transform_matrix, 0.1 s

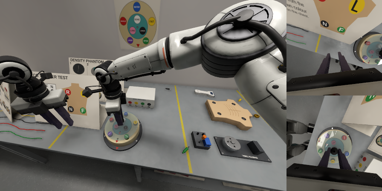R 433 114 107, 0 0 -100, 99 13 0, 31. L 390 348 138, 0 0 -100, 32 -95 0, 33. Base. Head 0 41. Camera 154 0 512, 75 0 -66, 0 -100 0
right matrix: -0.126 0.992 -0.004 0.433 0.992 0.126 -0.003 0.114 -0.003 -0.004 -1.000 0.107; gripper: 0.031
left matrix: 0.946 0.323 -0.004 0.390 0.323 -0.946 0.001 0.348 -0.004 -0.002 -1.000 0.138; gripper: 0.033
base: 0.000 0.000 0.000
head: 0.000 0.720

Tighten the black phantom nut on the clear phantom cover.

right matrix: -0.122 0.993 -0.003 0.434 0.993 0.122 0.001 0.114 0.001 -0.003 -1.000 0.108; gripper: 0.027
left matrix: 0.946 0.323 -0.004 0.390 0.323 -0.946 0.001 0.348 -0.003 -0.002 -1.000 0.138
head: -0.002 0.721
